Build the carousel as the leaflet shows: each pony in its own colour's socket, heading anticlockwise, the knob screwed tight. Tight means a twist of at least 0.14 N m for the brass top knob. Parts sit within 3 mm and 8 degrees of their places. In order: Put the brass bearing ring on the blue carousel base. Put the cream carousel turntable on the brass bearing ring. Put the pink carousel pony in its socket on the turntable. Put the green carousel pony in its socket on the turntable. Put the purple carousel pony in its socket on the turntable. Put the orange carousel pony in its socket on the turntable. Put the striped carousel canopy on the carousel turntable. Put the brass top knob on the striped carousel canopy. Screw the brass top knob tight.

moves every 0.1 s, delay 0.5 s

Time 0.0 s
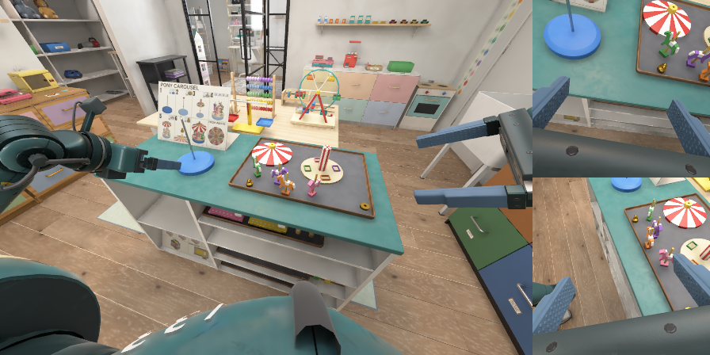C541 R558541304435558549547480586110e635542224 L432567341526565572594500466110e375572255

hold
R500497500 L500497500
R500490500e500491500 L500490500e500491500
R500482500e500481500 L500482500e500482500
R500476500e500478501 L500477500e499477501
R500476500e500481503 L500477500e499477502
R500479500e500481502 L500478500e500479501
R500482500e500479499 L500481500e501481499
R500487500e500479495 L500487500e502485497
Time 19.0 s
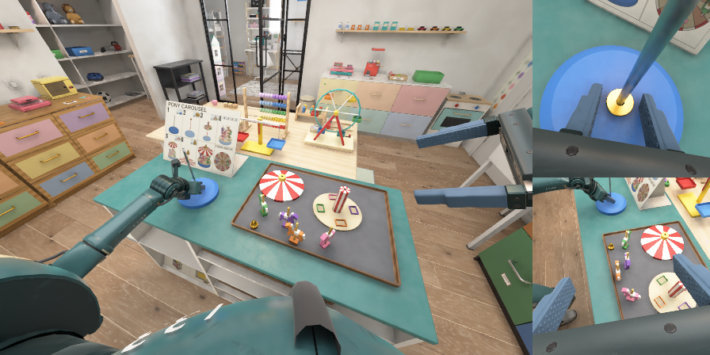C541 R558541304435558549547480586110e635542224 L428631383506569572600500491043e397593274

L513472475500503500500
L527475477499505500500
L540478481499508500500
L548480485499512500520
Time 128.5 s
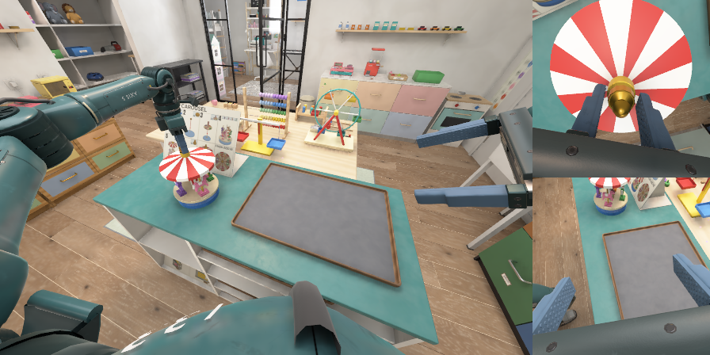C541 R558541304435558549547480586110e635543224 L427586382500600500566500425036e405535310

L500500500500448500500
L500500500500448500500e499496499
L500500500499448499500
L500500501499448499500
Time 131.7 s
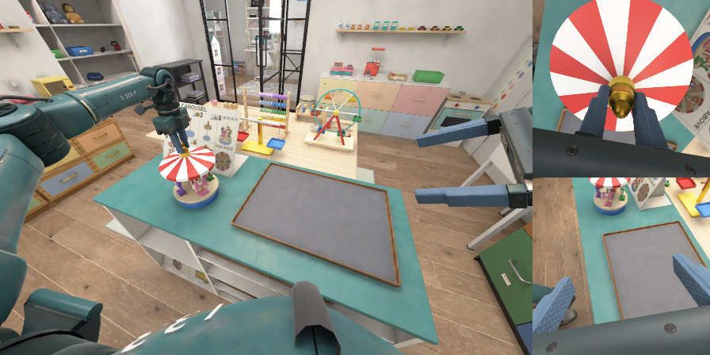C541 R558541304435558548547480586110e635543224 L427586381501600499519500598026e405534310

L500500500501555500500
L500500500501556500500
L500500500501556500500
L500500500501556500500
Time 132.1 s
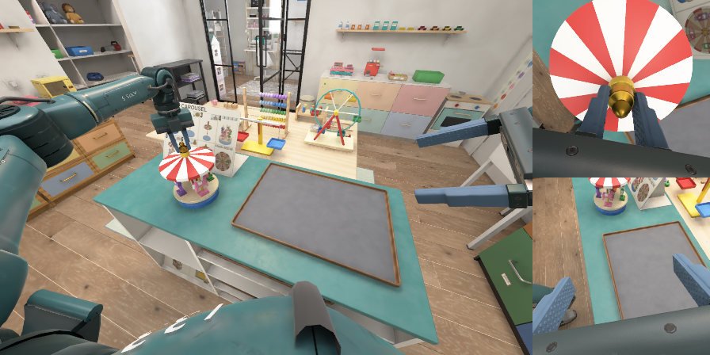C541 R558541304435558549547480586110e635543224 L427586381500600499590500543026e405534310

L500500500501556500500
L500500500501556500500
L500500500501555500500
L500500500501555500500
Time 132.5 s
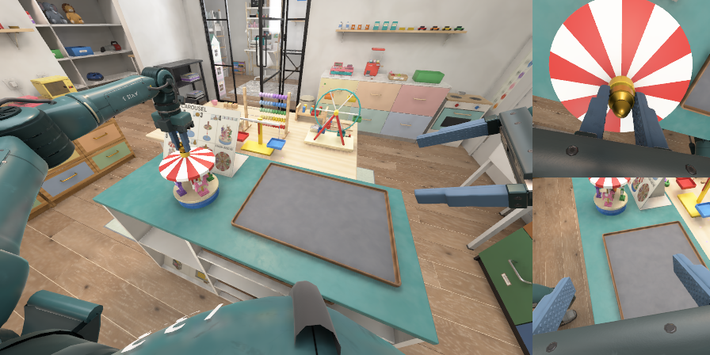C541 R558541304435558548547480586110e635543224 L427586381500600499592500462026e406535310

L500500500501556500500e498497498
L500500500501556500500
L500500500501555500500
L500500500502556500500
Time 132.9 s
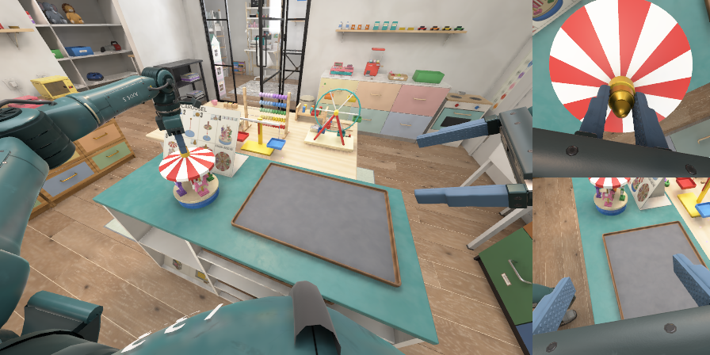C541 R558541304435558548547480586110e635543224 L427586381499600499534499406026e405535310

L500500500502556500500
L500500500501556500500
L500500500501555500500
L500500500501551500510
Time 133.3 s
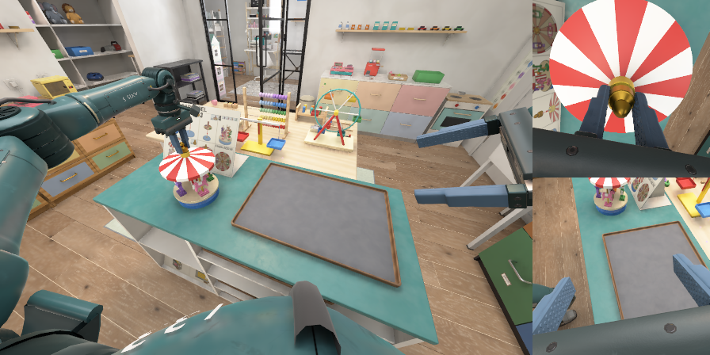C541 R558541304435558549547480586110e635543224 L427586381499600499454499411026e405535310

L500500500501533500509
hold
L500500500500502500500
L500500500500496500500
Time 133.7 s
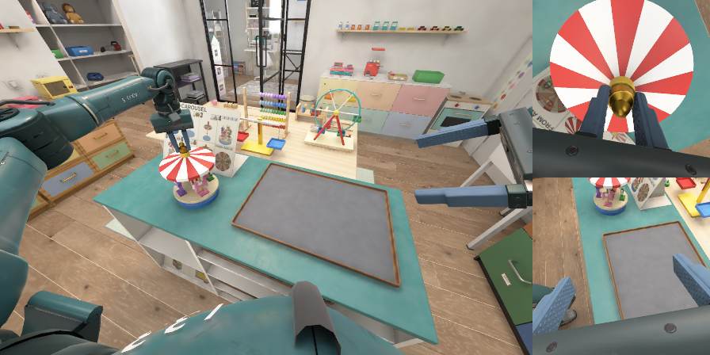C541 R558541304435558548547480586110e635543224 L427586382499600500403499475026e405535310

L500500500500477500500
L500500500500456499500
L500500500499446499500
L500500500499444500500
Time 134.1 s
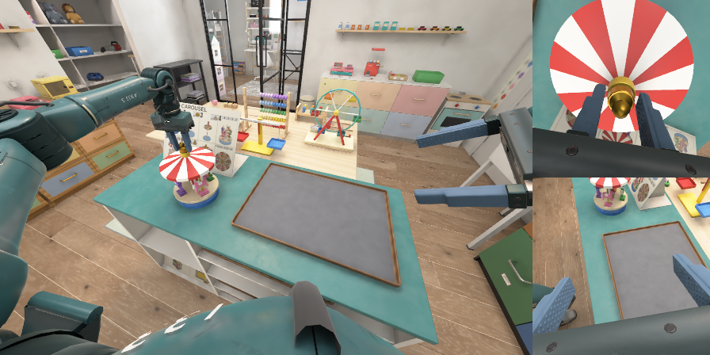C541 R558541304435558549547480586110e635543224 L427586382500600501401500514035e404535310

L500500500499445500500e502496501
L500500500500445500500
L500499500500444499500
L500500500500444499500
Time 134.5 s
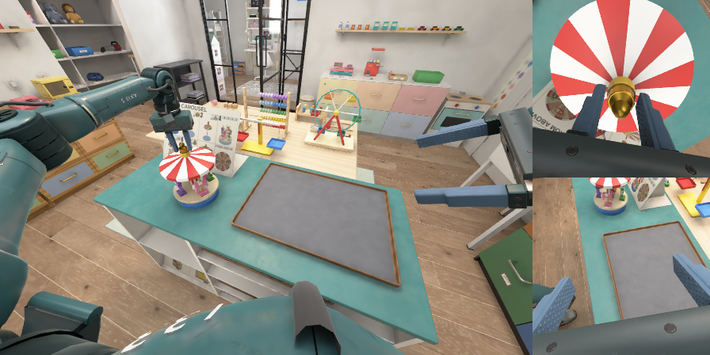C541 R558541304435558549547480586110e635543224 L427586382500600501404500471035e404536310

L500501500499444500500
L500500500499445500500
L500500500500445500500
L500500500500444500500
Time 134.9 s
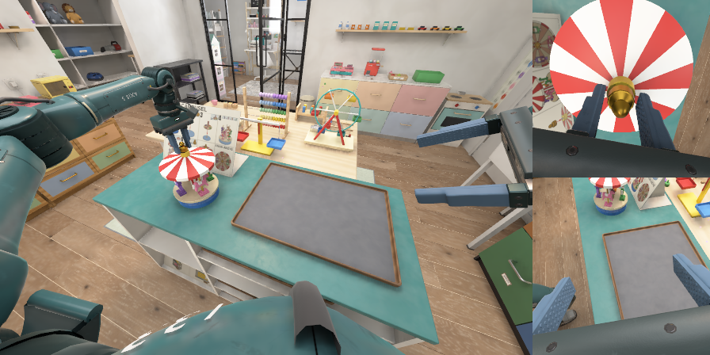C541 R558541304435558548547480586110e635543224 L427586382499600500457500410035e405534310

L500500500500444499500
L500500500500445499500
L500500500499445500500
L500500500499445500500
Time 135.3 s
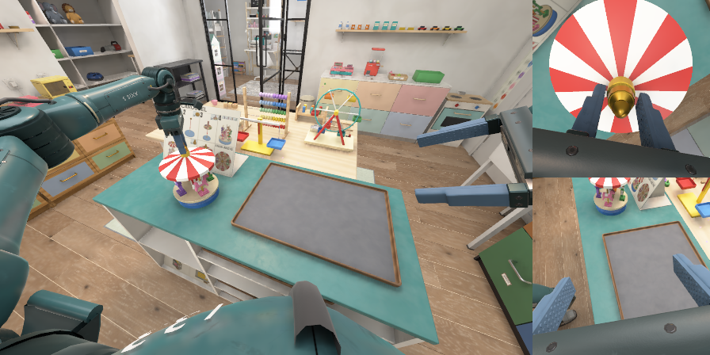C541 R558541304435558549547480586110e635543224 L427586382499600499538500407035e405535310

L501500500500444499500e498497499
L500500500500444499500
L500500500499445500500
L500501500499445500500
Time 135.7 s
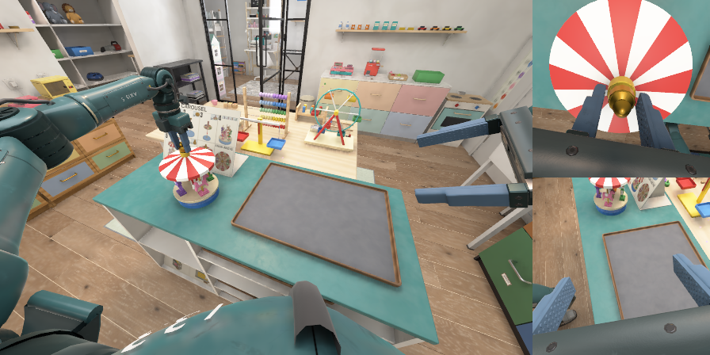C541 R558541304435558549547480586110e635543225 L427586382500600500594500465035e405535310

L500500500500444500500
L500499500500444500500
L500500500499445499500
L500500500499445499500
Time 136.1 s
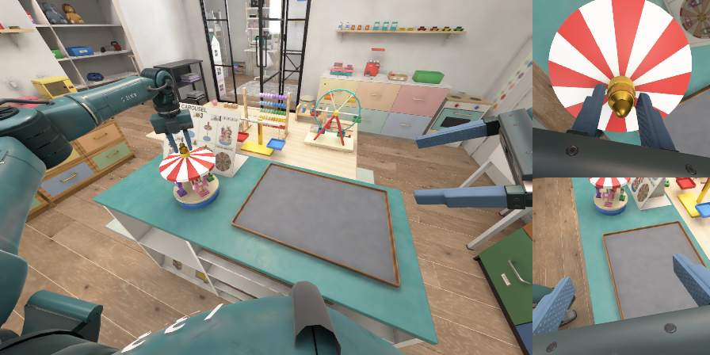C541 R558541304435558549547480586110e635543224 L427586382501600500589500546035e405535310

L500500500499444500500
L500500500500448500500e499497499
L500500500500467500500
hold
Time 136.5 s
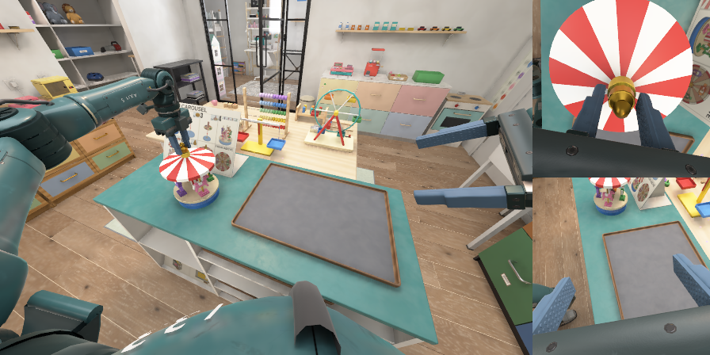C541 R558541304435558549547480586110e635543224 L427586382500600500526500597035e405535310

L500500500
hold
L500500500500500500479
hold
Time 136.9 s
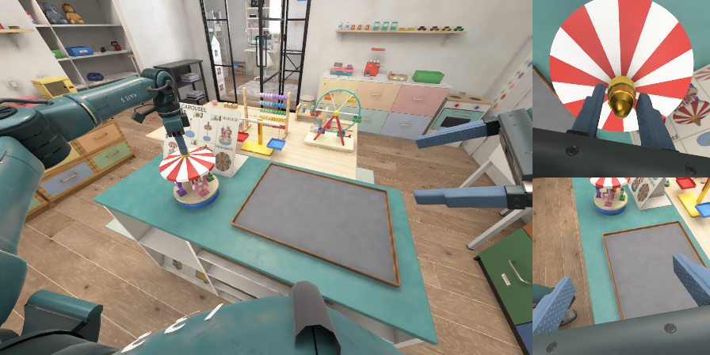C541 R558541304435558549547480586110e635543224 L427587382500600501451499587035e404535310

hold
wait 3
L500500500500504500500
L500500500500522500500
L500500500500542500500
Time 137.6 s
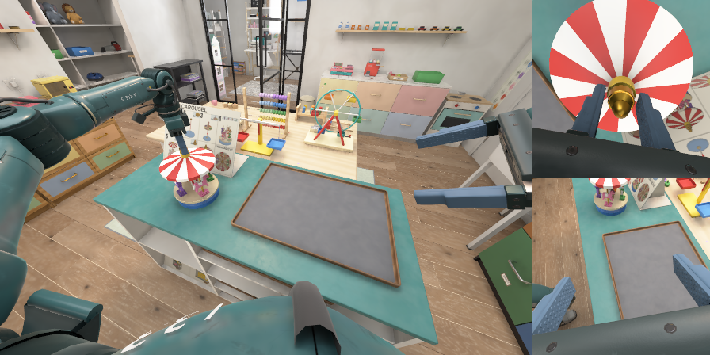C541 R558541304435558549547480586110e635543224 L427587382500600501448500585035e405534310

L500500500501552500500
L500500500501554500500
L500500500501553500500
L500500500501553500500
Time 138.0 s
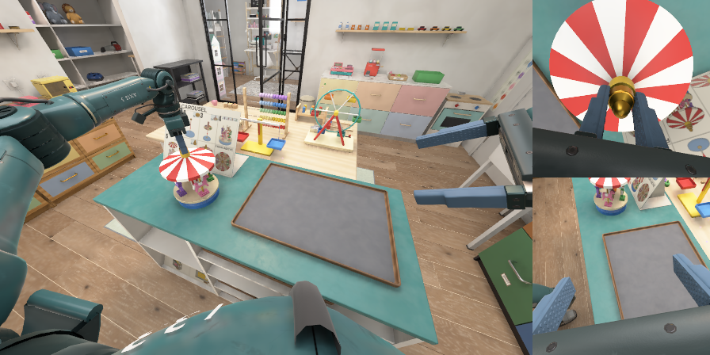C541 R558541304435558549547480586110e635543224 L427587382500600500450500586027e405534310

L500500500501554500500
L500500500502554500500
L500500500502553500500
L500500500501553500500
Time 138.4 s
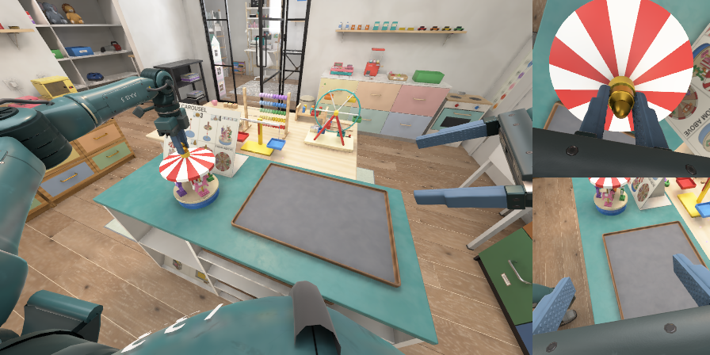C541 R558541304435558549547480586110e635543224 L427587381501600500518500598026e405535310

L500500500501554500500
L500500500501554500500e499498499
L500500500501553500500
L500500500501553500500
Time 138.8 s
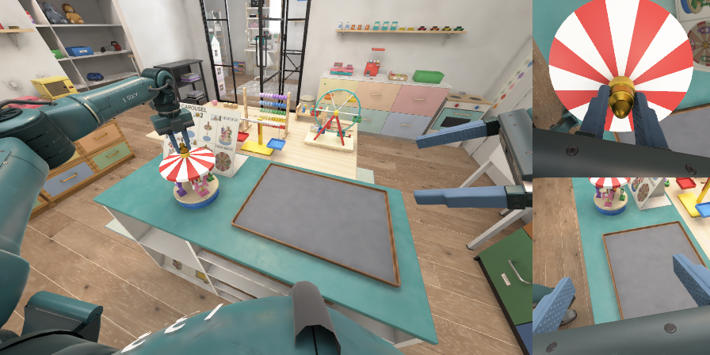C541 R558541304435558549547480586110e635543224 L427587381500600499583500556027e405535310

L500500500501554500500
L500500500501554500500
L500500500501554500500
L500500500501553500500
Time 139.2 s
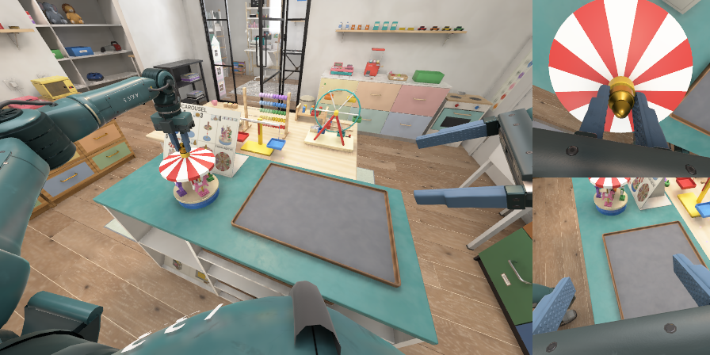C541 R558541304435558548547480586110e635543224 L427587381500600499598500480027e406535310

L500500500501553500500
L500500500501553500500
L500500500501548500500
L500500500501542500500
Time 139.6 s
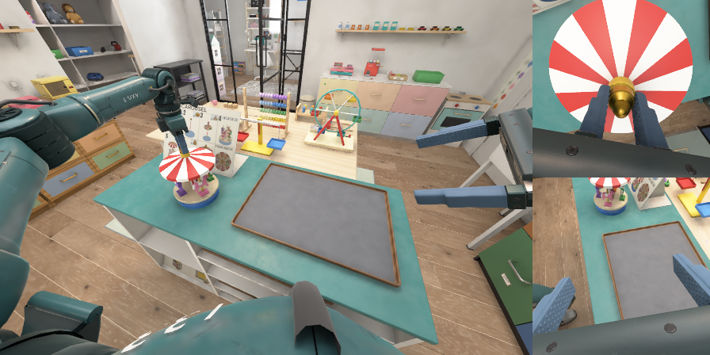C541 R558541304435558549547480586110e635543224 L427586382499600499554500416026e405535310

L500500500501534500500
L500500500501526500500
L500500500501519500500
L500500500501513500500
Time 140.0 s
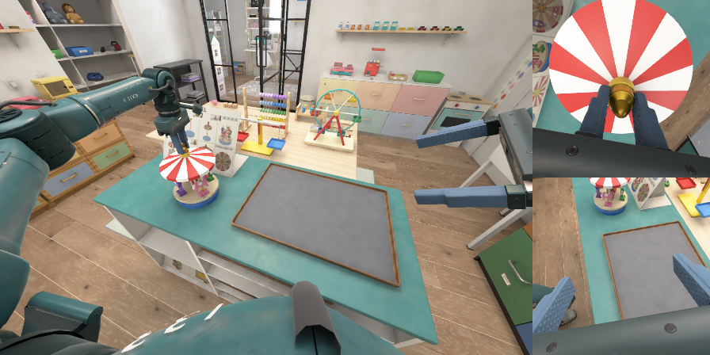C541 R558541304435558549547480586110e635543224 L427587381500600499487499401026e405536310

L500500500501508500500
hold
hold
L500500500500502500518
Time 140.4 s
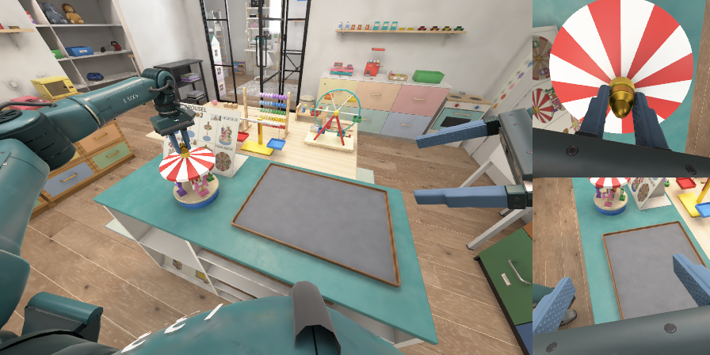C541 R558541304435558548547480586110e635543224 L427587382499600500436499423026e405536310

hold
hold
hold
L500499500
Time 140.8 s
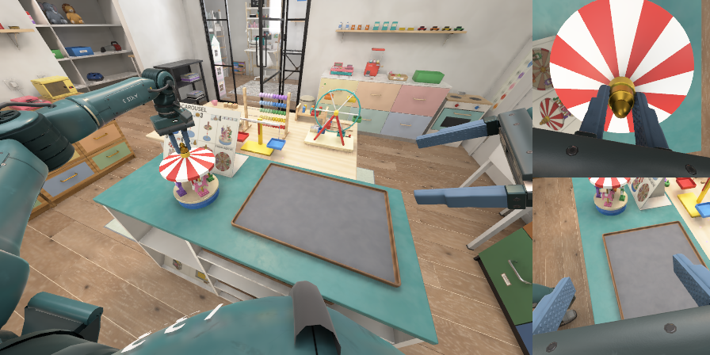C541 R558541304435558549547480586110e635543224 L427587382499600500425500434027e405536310

L500493500
L500486500
L500478499e501487499
L501473496
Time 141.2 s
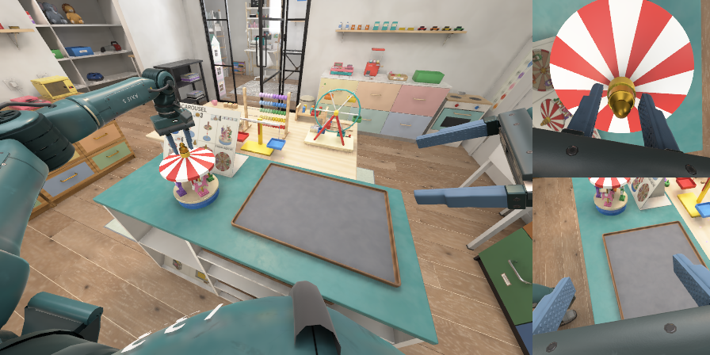C541 R558541304435558549547480586110e635543224 L427587382499600500424500435045e405536310

L502476485
L503481474
L503485463
L505487456
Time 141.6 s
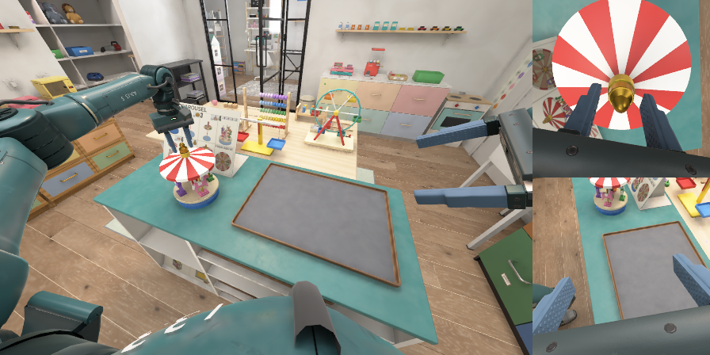C541 R558541304435558549547480586110e635543224 L427584382499600500424500435045e405535310

L506490453
L506491454
L505492460
L504494466
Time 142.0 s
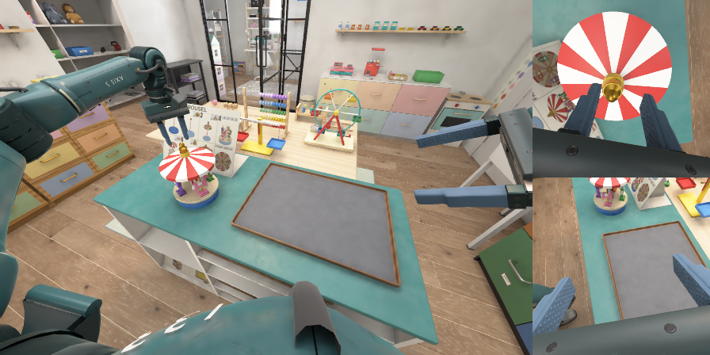C541 R558541304435558548547480586110e635543224 L428574375499600501424500435045e400530306

L503496475
L502498484
L501499492
hold
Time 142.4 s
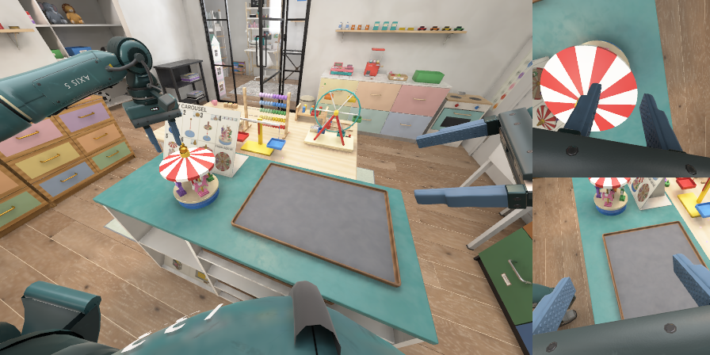C541 R558541304435558548547480586110e635543224 L430569356499600501424500435045e388530296

hold
hold
hold
hold
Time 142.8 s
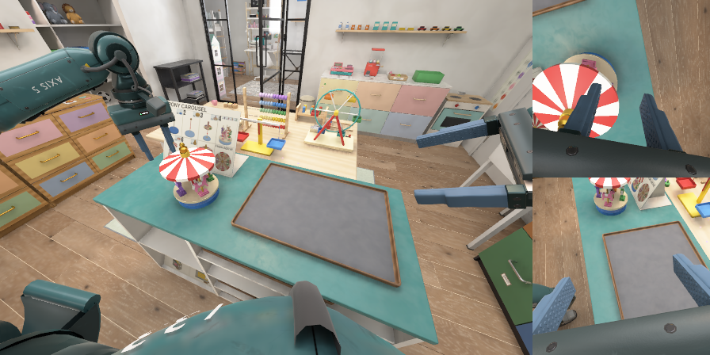C541 R558541304435558548547480586110e635543224 L432566345499600501424500435045e384531290

hold
hold
hold
hold
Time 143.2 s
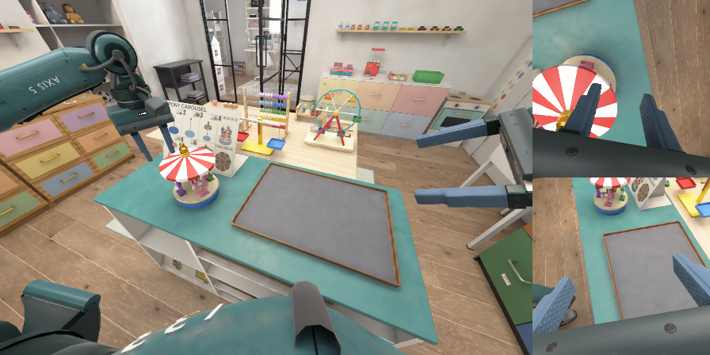C541 R558541304435558549547480586110e635543224 L432566344499600501424500435045e384531290

hold
hold
hold
hold
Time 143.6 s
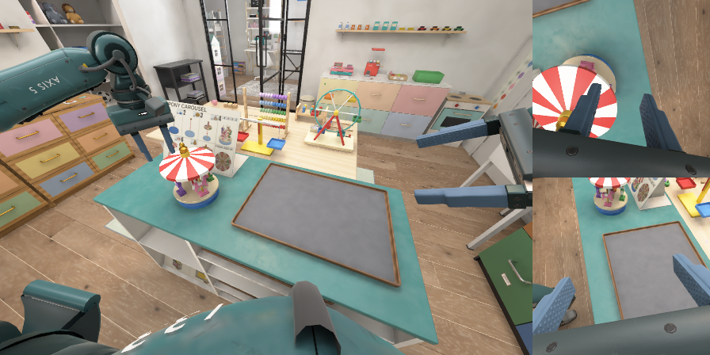C541 R558541304435558549547480586110e635543224 L432566344499600500424500435045e384531290

done
